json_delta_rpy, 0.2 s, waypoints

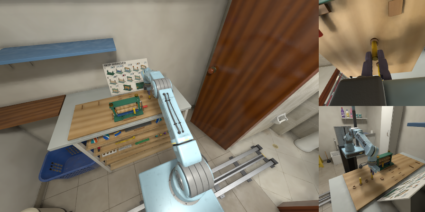R 756 -22 932, -1 0 -100, 100 1 -1, 13. Base. Camera 16 156 1544, 65 -25 -72, -35 -94 0

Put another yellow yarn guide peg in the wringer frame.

{"arm": {"position": {"x": 0.4, "y": 0.9, "z": 25.0}, "grip": 0.00}, "base": {"forward": 0.0, "left": 0.1, "turn_left": 0.0}}
